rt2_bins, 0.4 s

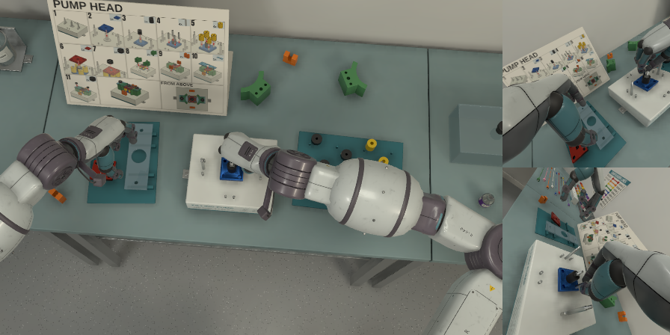R 719 72 111, 29 0 -96, 47 87 15, 0, tips 21 48 153, 24 70 155, 9 56 78. L 683 337 154, -5 -20 -98, -97 24 0, 43, tips 21 -15 153, 21 -101 154, 8 -55 93. Base. Camera 250 21 1437, 32 2 -95, 8 -100 1

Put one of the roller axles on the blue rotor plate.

0 128 128 127 128 128 128 255 128 128 128 128 128 128 128 128 128 128 128 128 128 128 128 163 128 128 128 128 128 128 128 128 128 128 128 128
